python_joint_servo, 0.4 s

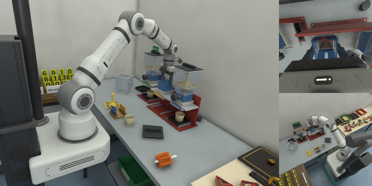R joints -16 41 77 0 63 17, 671 180 193, 0 0 -100, -1 -100 0, 71. Torso joints 454. Base. Camera -104 -694 585, 51 77 -38, 85 -52 7
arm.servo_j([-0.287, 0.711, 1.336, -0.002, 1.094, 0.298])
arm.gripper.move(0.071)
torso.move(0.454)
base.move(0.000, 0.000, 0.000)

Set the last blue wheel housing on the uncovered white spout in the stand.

arm.gripper.move(0.084)
